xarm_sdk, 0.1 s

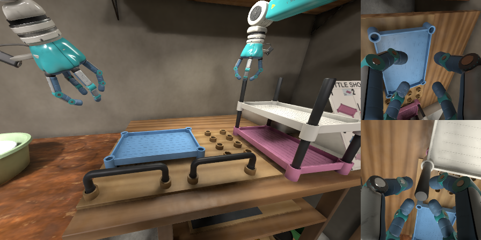R 584 -499 275, 13 -1 -99, -65 75 -10, 33, tips 0 -23 122, 23 0 122, 0 24 121, -22 0 122. L 561 78 235, 42 -26 -87, 77 61 19, 50, tips 0 31 123, 32 0 123, 0 -31 124, -32 0 123. Base. Head -21 20. Camera 165 -34 279, 88 -34 -34, -36 -93 0
right.set_servo_cartesian([583.7, -499.3, 275.4, -174.4, 5.2, -138.4])
right.set_gripper_position(224)
right.move_thumb(0.0, -23.0, 121.9)
right.move_index(23.3, 0.0, 121.7)
right.move_middle(0.0, 23.7, 121.4)
right.move_ring(-21.9, 0.0, 121.6)
left.set_servo_cartesian([560.7, 77.7, 235.0, 167.7, 27.4, 123.0])
left.set_gripper_position(334)
left.move_thumb(0.0, 31.5, 123.1)
left.move_index(31.5, 0.0, 123.1)
left.move_middle(0.0, -31.5, 123.5)
left.move_ring(-32.1, 0.0, 123.4)
base.move(0.0, 0.0, 0.0)
head.move(-21.0, 19.6)

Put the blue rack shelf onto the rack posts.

right.set_servo_cartesian([580.6, -493.4, 305.8, -174.3, 5.2, -138.4])
right.set_gripper_position(334)
right.move_thumb(0.0, -31.6, 122.6)
right.move_index(32.0, 0.0, 123.2)
right.move_middle(0.0, 31.3, 122.9)
right.move_ring(-31.5, 0.0, 122.1)
left.set_servo_cartesian([560.4, 77.7, 235.1, 167.7, 27.4, 123.0])
left.set_gripper_position(336)
left.move_thumb(0.0, 31.1, 123.0)
left.move_index(32.0, 0.0, 123.0)
left.move_middle(0.0, -31.4, 123.6)
left.move_ring(-32.2, 0.0, 122.6)
head.move(-20.9, 19.7)
